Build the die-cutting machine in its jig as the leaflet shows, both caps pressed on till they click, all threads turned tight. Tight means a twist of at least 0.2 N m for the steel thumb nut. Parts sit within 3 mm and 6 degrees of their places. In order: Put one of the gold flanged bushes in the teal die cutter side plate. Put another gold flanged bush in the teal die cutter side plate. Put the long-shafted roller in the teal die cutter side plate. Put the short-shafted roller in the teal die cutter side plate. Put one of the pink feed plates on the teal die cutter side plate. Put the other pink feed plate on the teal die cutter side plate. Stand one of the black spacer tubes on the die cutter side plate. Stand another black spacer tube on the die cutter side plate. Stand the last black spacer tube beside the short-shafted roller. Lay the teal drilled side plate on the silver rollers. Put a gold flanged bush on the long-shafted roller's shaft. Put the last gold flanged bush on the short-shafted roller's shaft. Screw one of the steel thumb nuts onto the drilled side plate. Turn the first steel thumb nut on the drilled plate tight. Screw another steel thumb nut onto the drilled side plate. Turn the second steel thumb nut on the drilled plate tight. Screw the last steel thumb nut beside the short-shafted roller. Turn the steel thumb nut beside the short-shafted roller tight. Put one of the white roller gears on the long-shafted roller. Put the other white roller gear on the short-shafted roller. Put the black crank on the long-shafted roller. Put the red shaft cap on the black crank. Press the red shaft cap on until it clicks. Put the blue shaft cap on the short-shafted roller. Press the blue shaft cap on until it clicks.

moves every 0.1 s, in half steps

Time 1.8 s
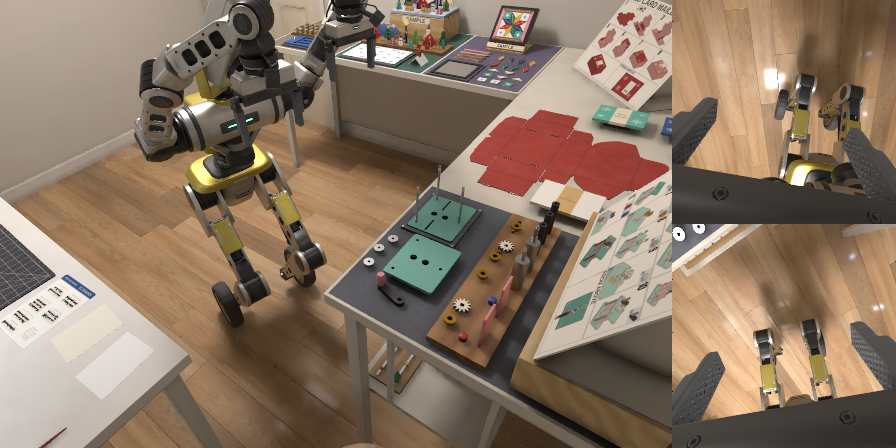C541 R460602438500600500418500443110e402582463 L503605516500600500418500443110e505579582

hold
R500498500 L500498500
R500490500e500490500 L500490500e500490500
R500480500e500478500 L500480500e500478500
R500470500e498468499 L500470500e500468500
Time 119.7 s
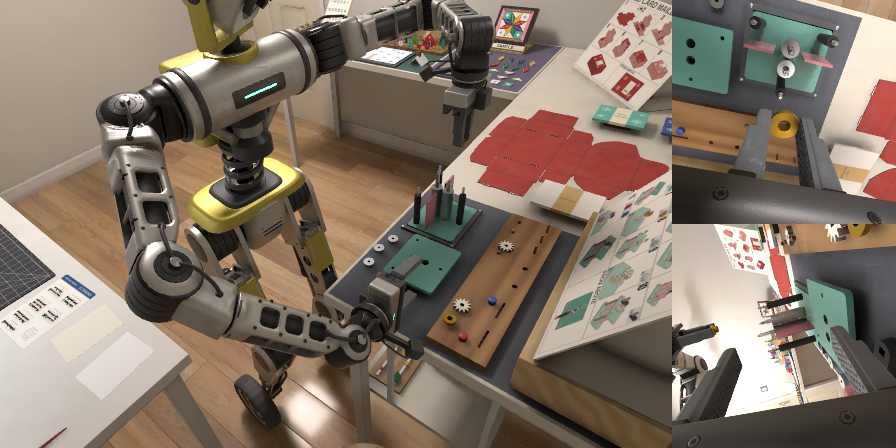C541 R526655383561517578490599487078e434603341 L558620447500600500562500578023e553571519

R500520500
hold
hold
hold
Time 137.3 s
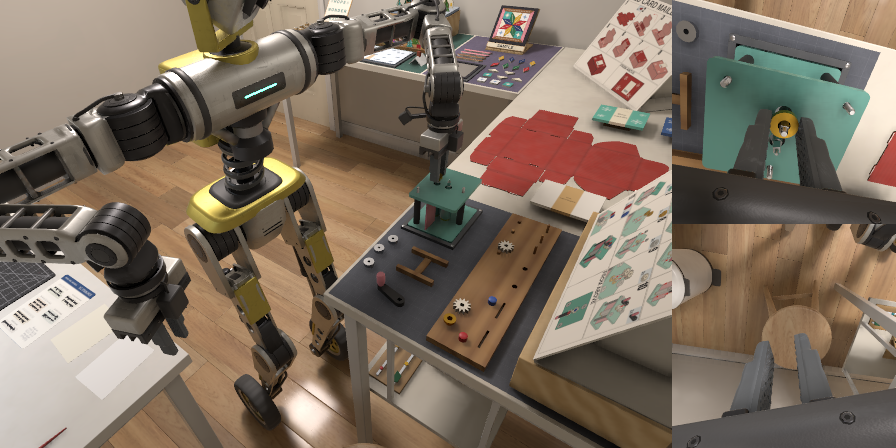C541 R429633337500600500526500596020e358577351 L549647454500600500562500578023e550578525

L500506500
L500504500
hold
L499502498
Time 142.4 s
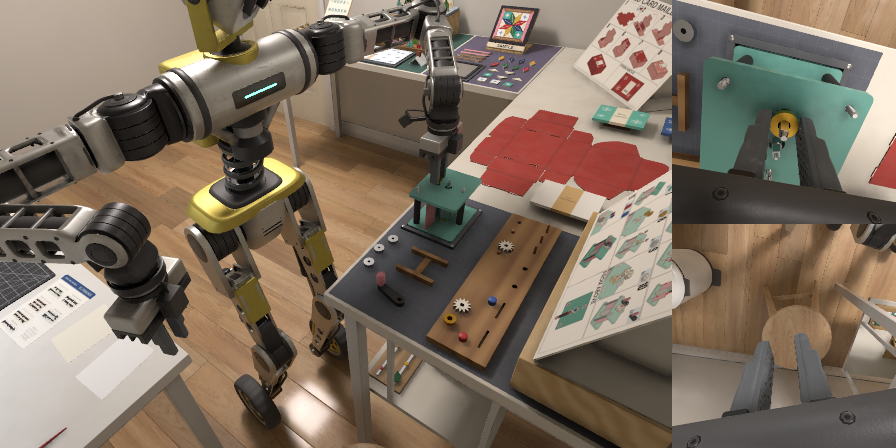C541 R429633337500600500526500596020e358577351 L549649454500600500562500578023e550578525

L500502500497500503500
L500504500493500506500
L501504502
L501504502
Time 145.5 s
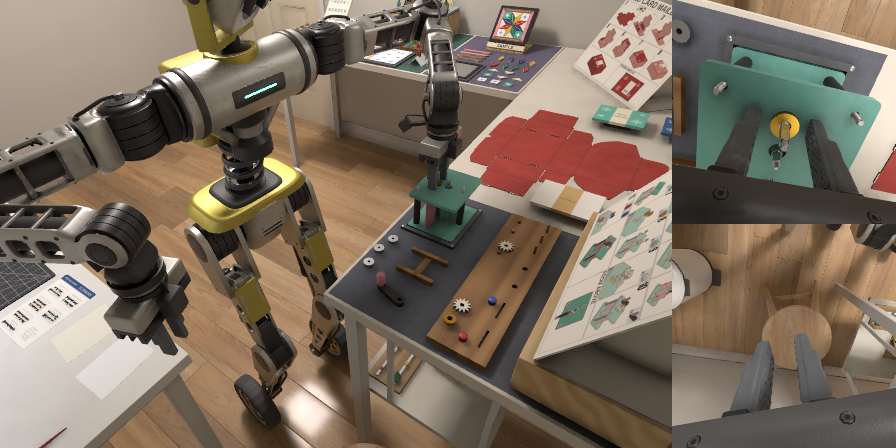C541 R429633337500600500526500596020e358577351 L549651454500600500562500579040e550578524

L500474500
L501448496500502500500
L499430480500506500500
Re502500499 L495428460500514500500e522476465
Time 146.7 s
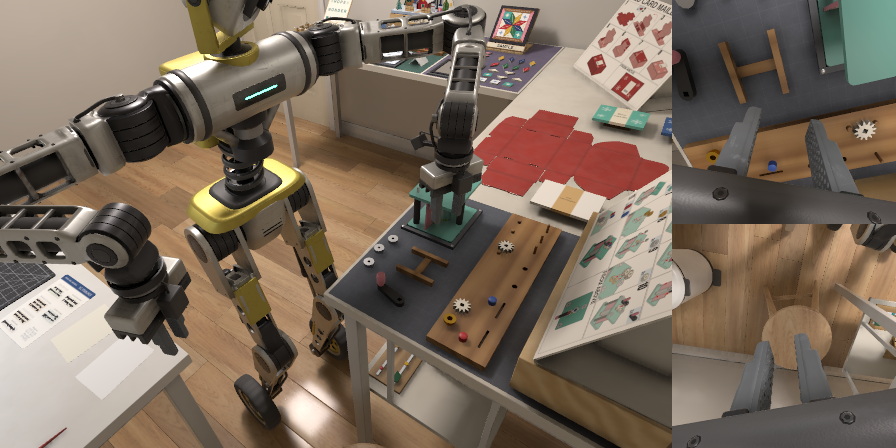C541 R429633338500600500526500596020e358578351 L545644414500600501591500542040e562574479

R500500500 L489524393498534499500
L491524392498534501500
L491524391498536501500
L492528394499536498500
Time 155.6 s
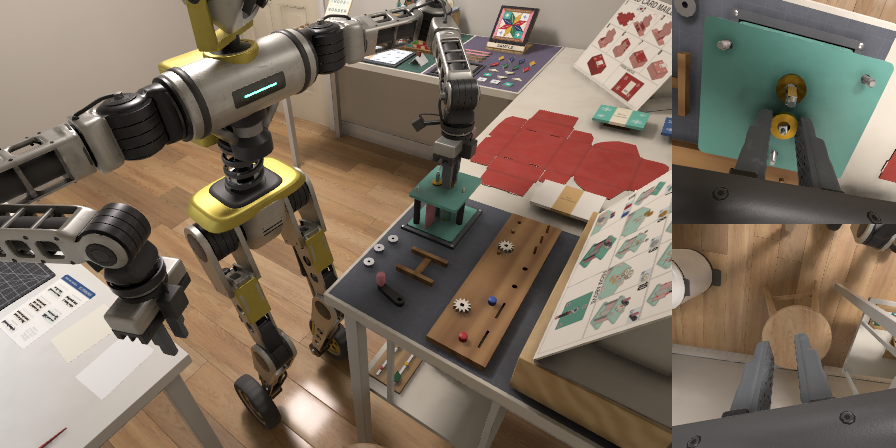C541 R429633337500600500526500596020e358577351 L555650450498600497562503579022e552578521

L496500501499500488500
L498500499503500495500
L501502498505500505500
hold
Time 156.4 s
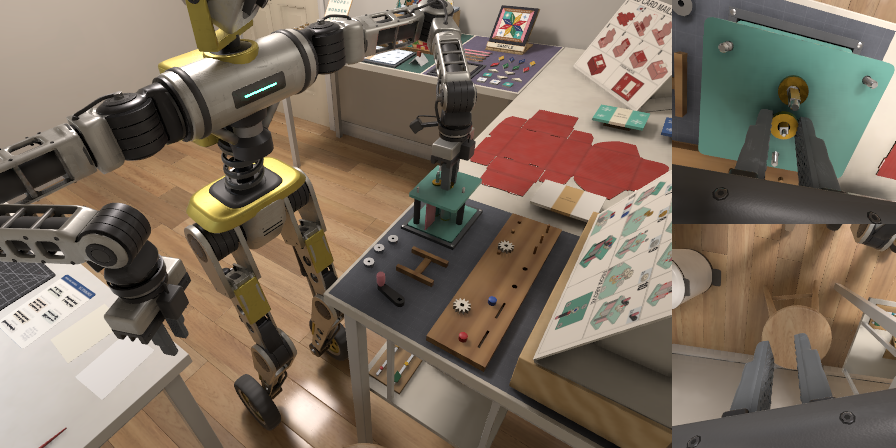C541 R429633337500600500526500596020e358577351 L554650450500600500562500579022e553578520

L501510502
L501508502
hold
hold
L500502500500500500510
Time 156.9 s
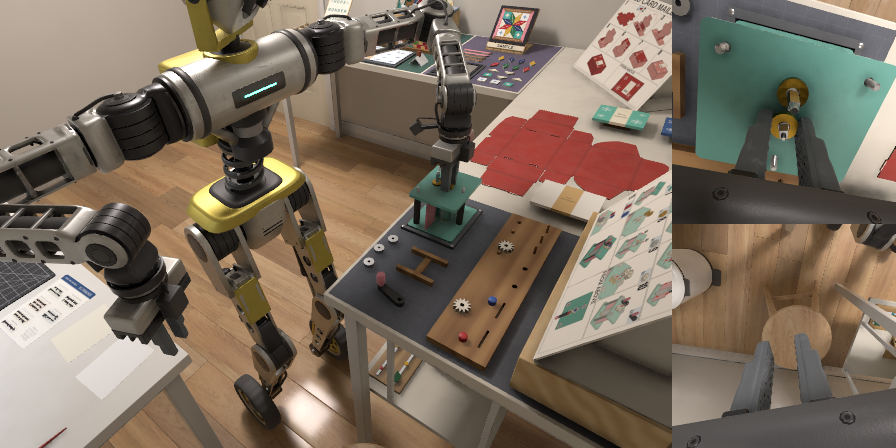C541 R429633337500600500526500596020e358577351 L554651450500600500562500579022e553578520

hold
hold
hold
hold
hold
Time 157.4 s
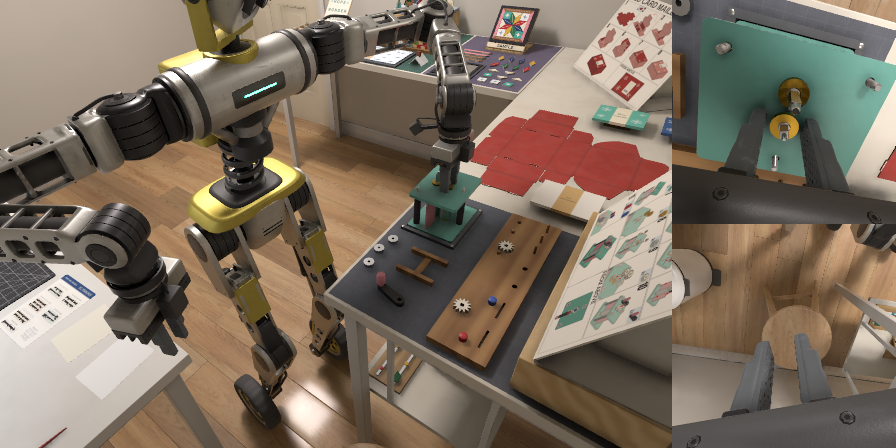C541 R429633337500600500526500596020e358577351 L554651450500600500562500579032e553578520

L502488499
L502462499
L490444494500496500500
L469440486500488500500
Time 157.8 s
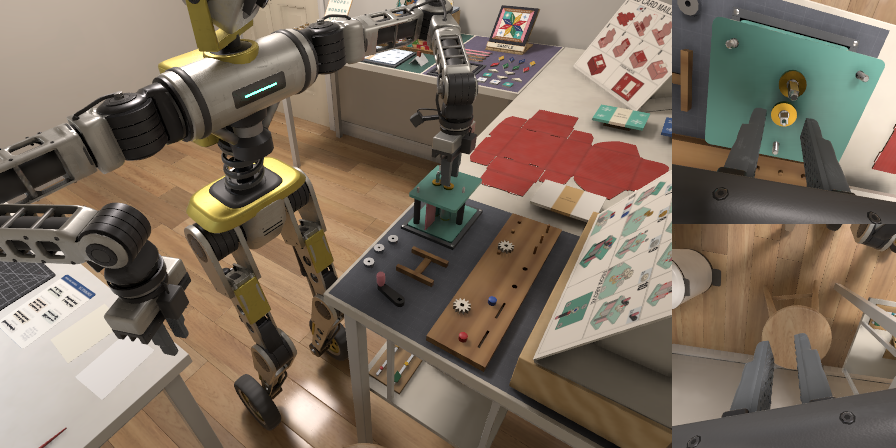C541 R429633337500600500526500596020e358577351 L554645450500600500561500579032e552577521

Re500502500 L445460474500478500500e512482476
L424498465500470500500
L412524458500464500500
L407534457501462502500
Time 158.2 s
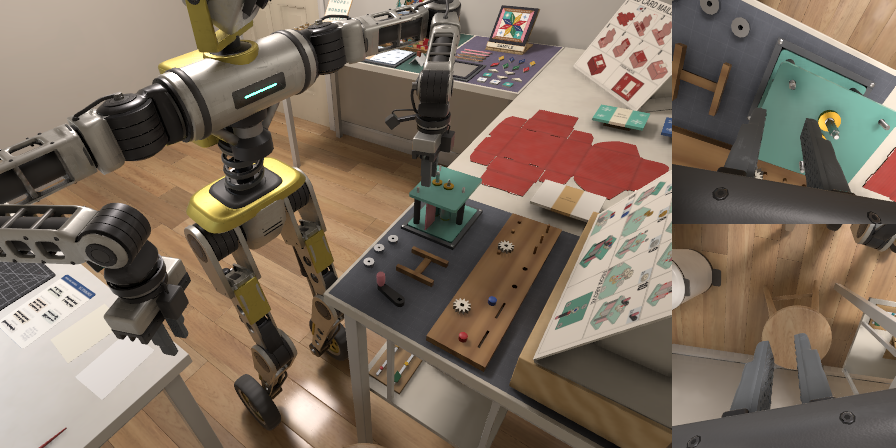C541 R429633337500600500526500596020e358577351 L539642443501600500543500590032e557575511

L412540458501464502500
L417550461498466501500
L438568471498474501500e513528420
L467588486500484500500
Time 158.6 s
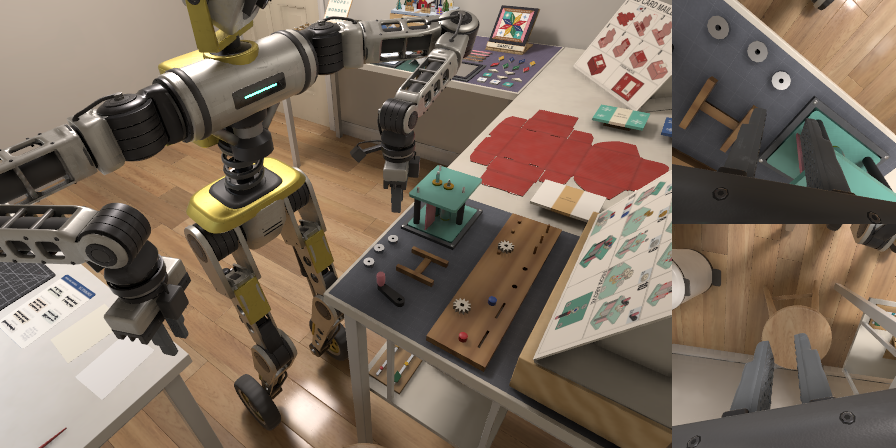C541 R429633337500600500526500596020e358578351 L523651435500600500523500597032e562580492

L490588494
L498568501
L501540502
L502516499
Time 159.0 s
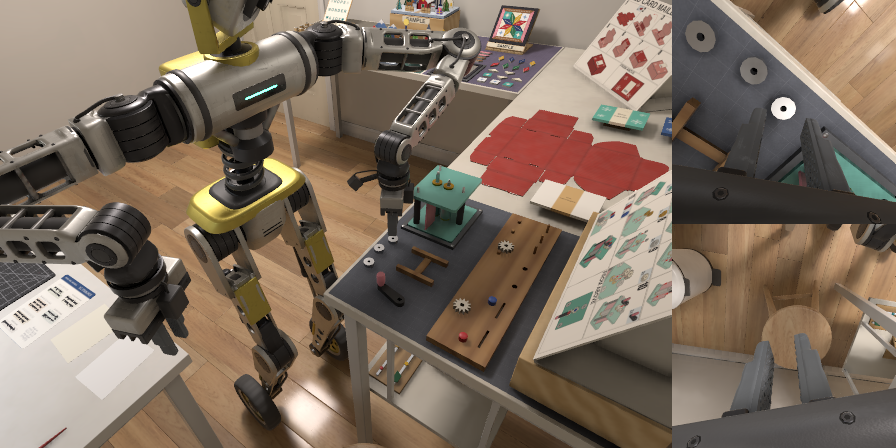C541 R429633337500600500526500596020e358578351 L520668434500600500518500598032e561587487

hold
L500500500
hold
L500510500500500500509
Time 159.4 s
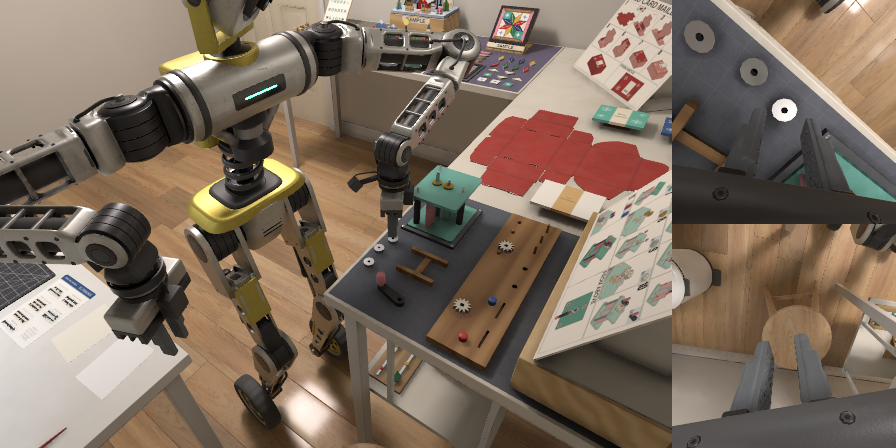C541 R429633337500600500526500596020e358578351 L520669434500600500518500598034e561587487

L500528500
L499538502
L501538502
L500528500498500501500
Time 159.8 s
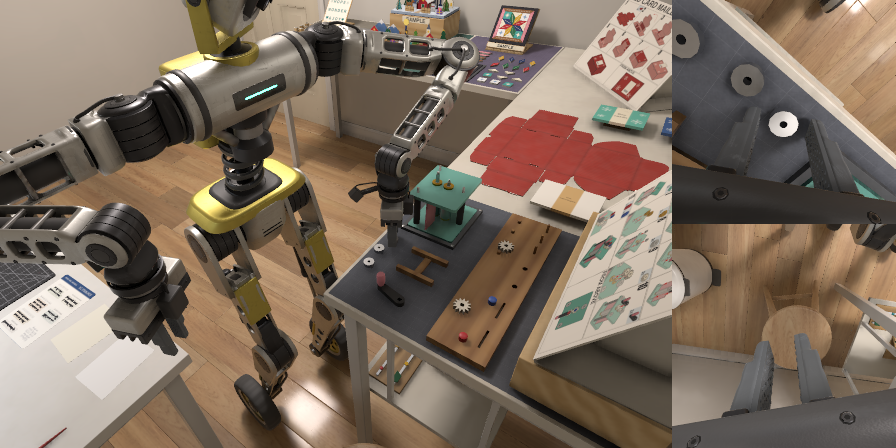C541 R429633337500600500526500596020e358578351 L520676434500600500518500598041e561591486

L500514500
hold
hold
hold
L500500500500500500460
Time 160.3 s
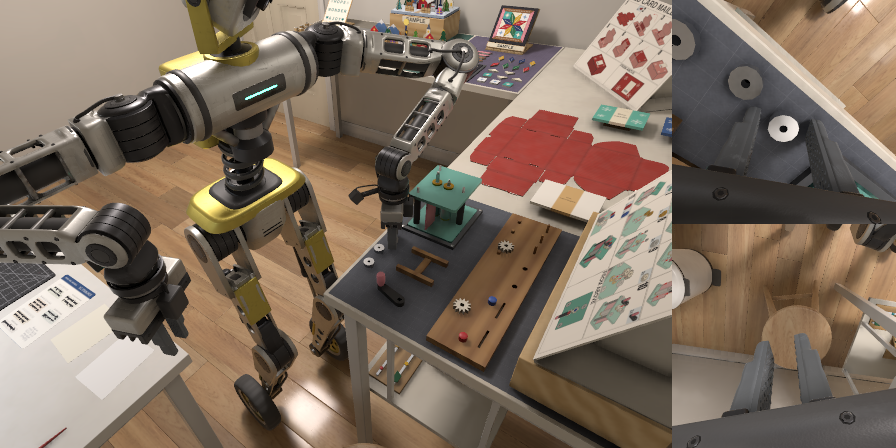C541 R429633337500600500526500596020e358578351 L520677434500600499518501598039e561592486

hold
hold
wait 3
L500474500e502480501
L500448500
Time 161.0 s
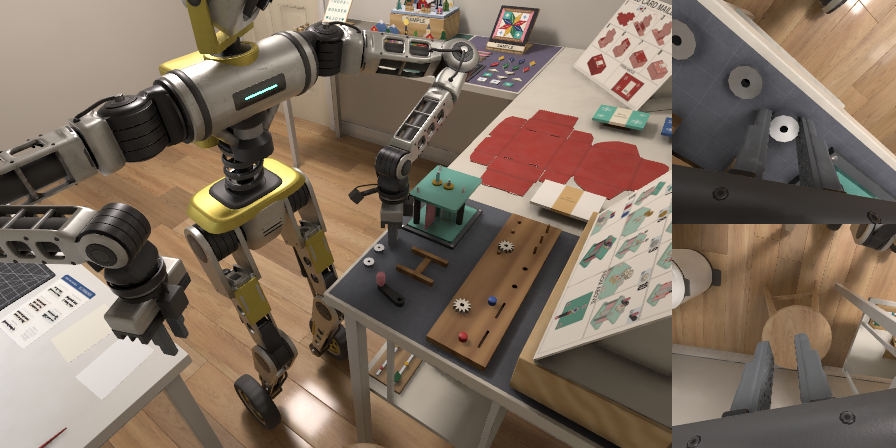C541 R429633337500600500526500596020e358578351 L520675434500600499518501598023e561591486

L500422500
L500404500
L502394501502498499500
L506396507502492501500e501446525
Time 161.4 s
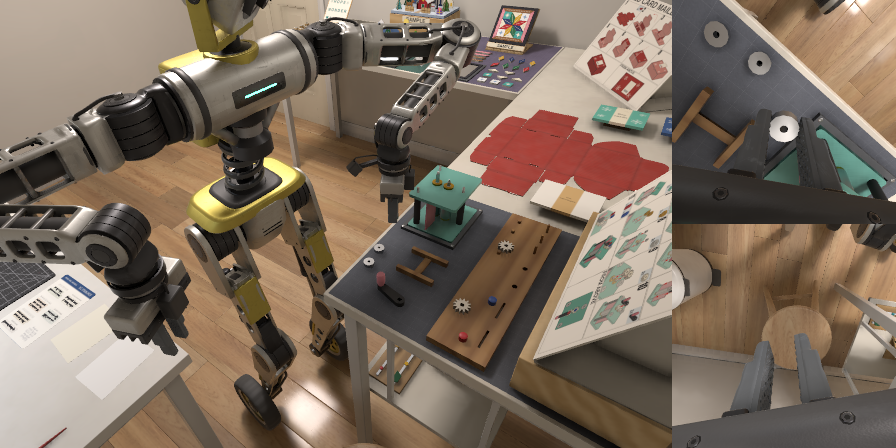C541 R429633337500600500526500596020e358577351 L521656434500600499518501598023e562582491

Re500498500 L518404520501478502500e495450549
L533416537500462500500
L550442555500442500500
L561468564500428500500
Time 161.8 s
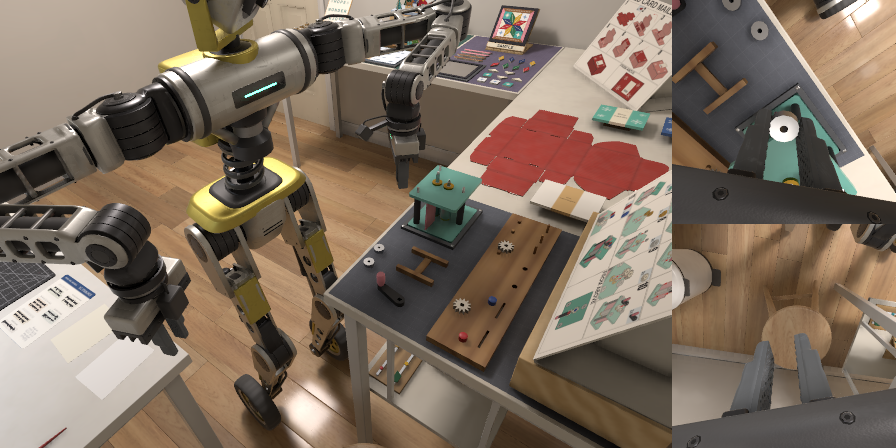C541 R429633337500600500526500596020e358577351 L527638442500600499490501599023e558574507

L567492569501422502500
L567504571502422499500
L567508571502422499500
L567510569502422499500
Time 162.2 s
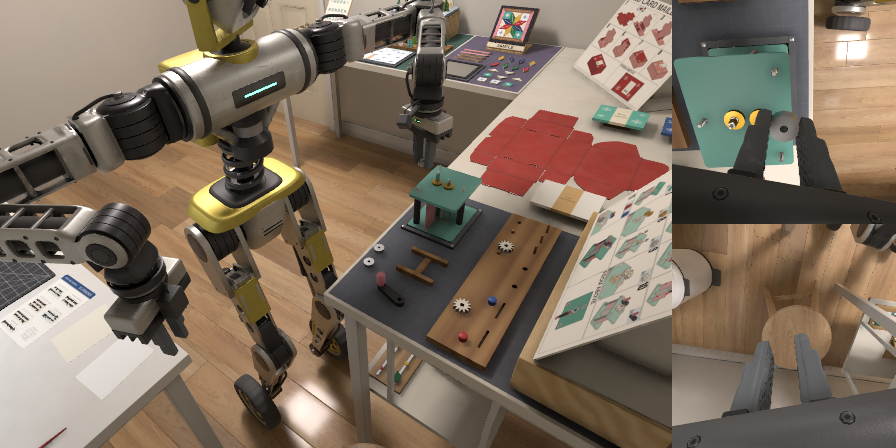C541 R429633337500600500526500596020e358577351 L542638457500600499436500577023e547577529

L564516566500428500500
L556524559500436500500
L533534537502462499500
L511540511502486499500
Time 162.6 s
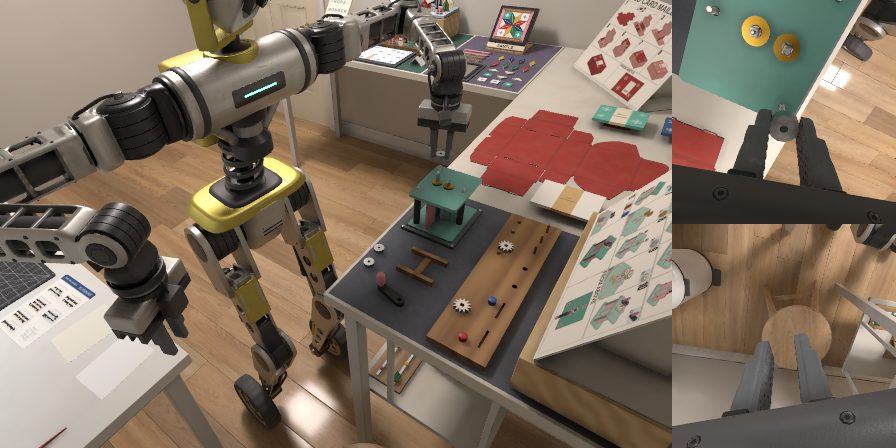C541 R429633338500600500526500596020e358577351 L553642468499600499410500543023e538578539

L502526499
L499508498
hold
hold
L500502500
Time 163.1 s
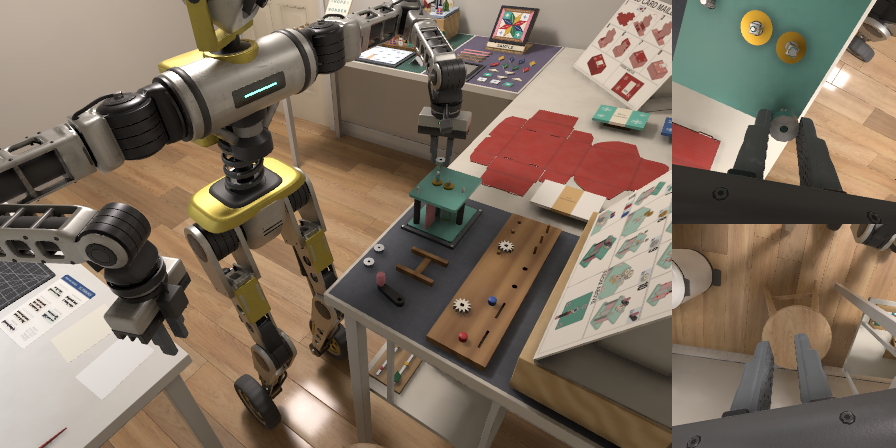C541 R429633337500600500526500596020e358577351 L553646469500600500409500541023e539578538

L500506500
L500508500
L501508498
L499506498
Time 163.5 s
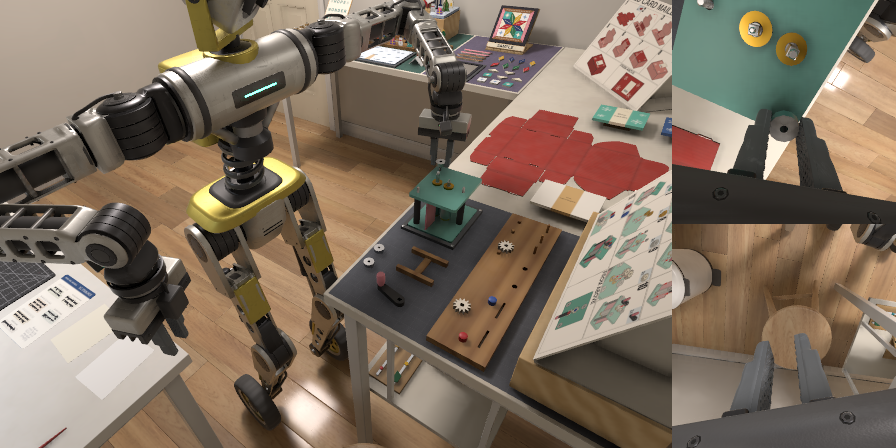C541 R429633337500600500526500596020e358577351 L553648468500600500409500541023e539578538

hold
L499500502
L501502502
L501504502
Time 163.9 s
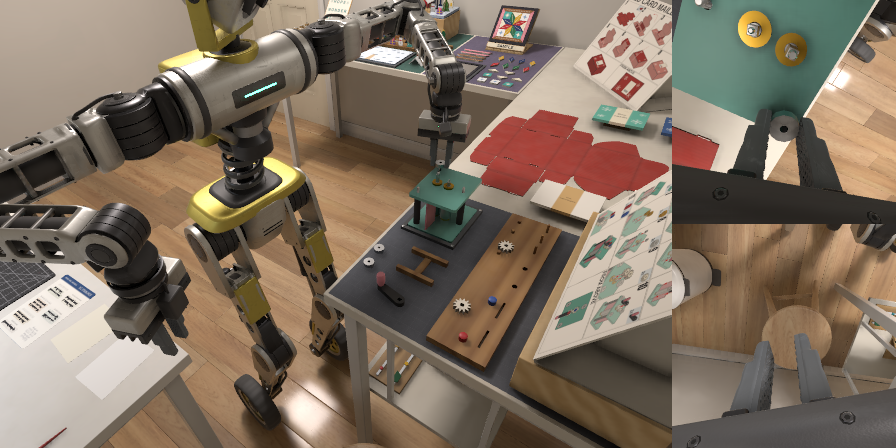C541 R429633337500600500526500596020e358577351 L553648468500600500409500541023e539578538

L500506500
L500508500
L500508500
hold
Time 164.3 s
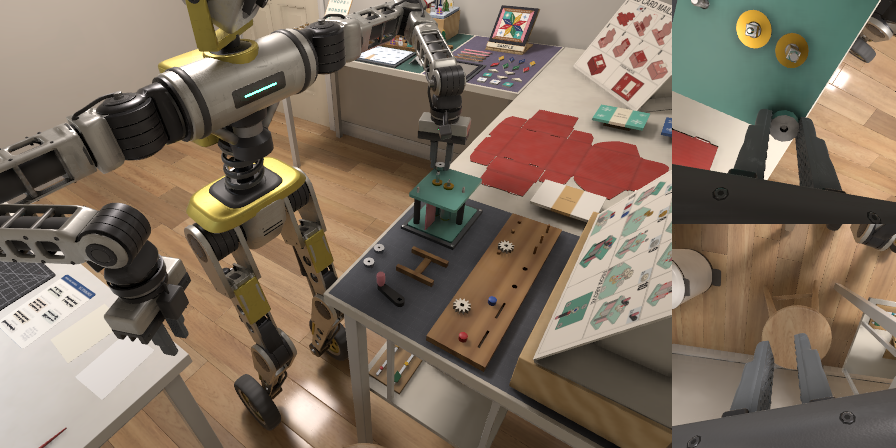C541 R429633337500600500526500596020e358577351 L553650468500600500409500541023e540578537

hold
hold
L500500500499544498500e496506501
L500500500499586498500
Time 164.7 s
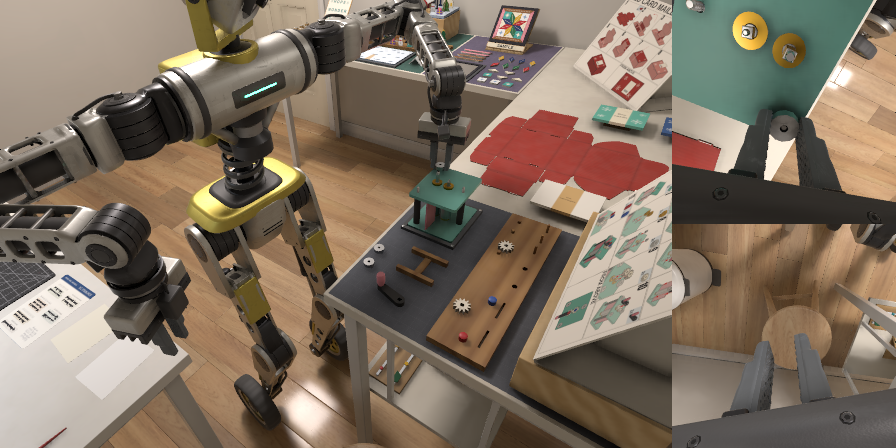C541 R429633337500600500526500596020e358577351 L553650468500600500415500552023e539578538

L500500500500604500500
L500500500500604500500
L500500500499604498500
L500500500499606498500
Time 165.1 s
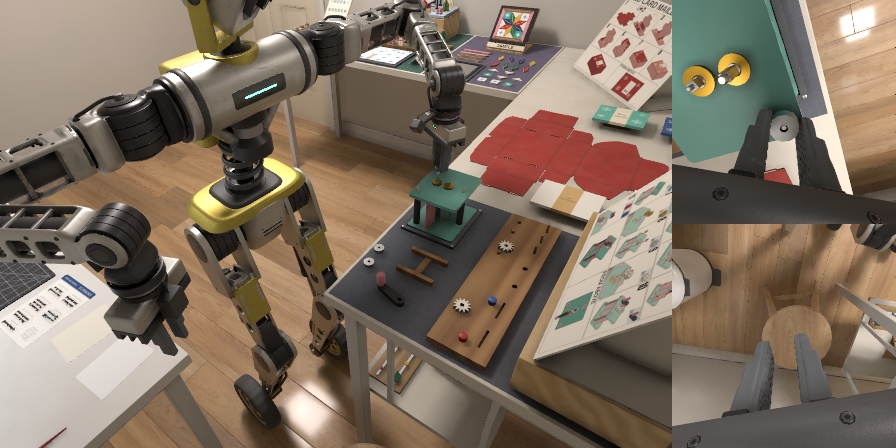C541 R429633337500600500526500596020e358578351 L553650468500600500475500597023e539579538

L500500500500606500500
L500500500500606500500
L500500500500606500500
L500500500500604500500
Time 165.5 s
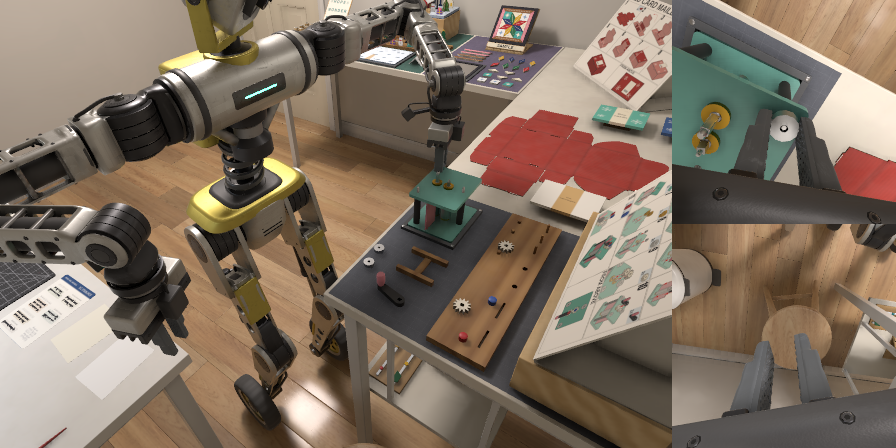C541 R429633337500600500526500596020e358578351 L553650468500600500551500586023e540578537

L500500500500604500500
L500500500500606500500
Re500498500 L500500500500606500500e497506503
L500500500500604500500
